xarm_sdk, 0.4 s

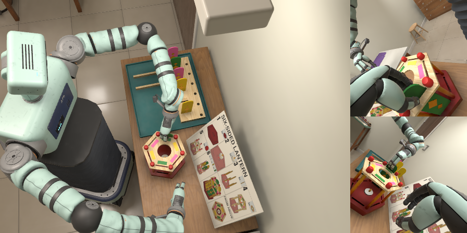R 585 -162 199, -3 32 -95, 7 94 32, 25, tips 13 21 104, 18 58 105, 3 59 105. L 480 70 171, 7 -1 -100, 2 100 -1, 11, tips 13 -27 104, 20 -51 105, 5 -50 105. Base. Camera 601 -368 1439, -7 38 -92, 97 23 2
right.set_servo_cartesian([584.9, -162.3, 199.4, 161.3, -2.8, 176.5])
right.set_gripper_position(266)
right.move_thumb(12.7, 20.7, 104.0)
right.move_index(18.0, 58.1, 105.0)
right.move_middle(3.5, 58.7, 104.8)
left.set_servo_cartesian([480.4, 70.1, 170.8, -179.3, 4.0, 178.9])
left.set_gripper_position(117)
left.move_thumb(13.0, -27.1, 104.1)
left.move_index(20.3, -51.5, 105.1)
left.move_middle(5.5, -50.2, 105.2)
base.move(0.0, 0.0, 0.0)

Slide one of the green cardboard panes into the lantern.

right.set_servo_cartesian([584.8, -162.2, 199.3, 161.3, -2.8, 176.5])
right.set_gripper_position(267)
right.move_thumb(13.0, 20.6, 103.8)
right.move_index(18.0, 58.2, 104.9)
right.move_middle(3.5, 58.8, 104.8)
left.set_servo_cartesian([480.2, 71.3, 184.2, -178.4, 3.6, 178.4])
left.set_gripper_position(123)
left.move_thumb(12.7, -27.8, 104.0)
left.move_index(20.3, -51.6, 105.1)
left.move_middle(5.5, -51.9, 105.2)
base.move(0.0, -0.1, 0.0)
